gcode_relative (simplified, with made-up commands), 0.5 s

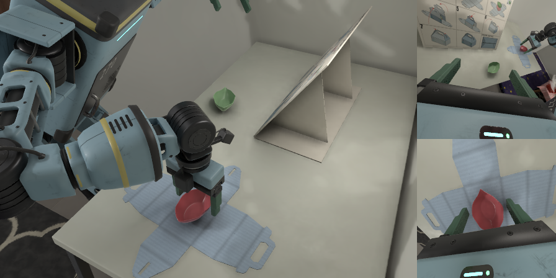R 456 -370 857, 2 7 -100, 92 -38 -1, 84. L 414 228 1060, 51 -66 -55, -66 -71 25, 110. Base. Camera 597 -851 1443, -18 75 -64, 97 23 0

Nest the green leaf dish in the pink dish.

T1 G91 G1 X-4.4 Y63.3 Z44.0 A6.6 B-1.1 C4.3 S86.1
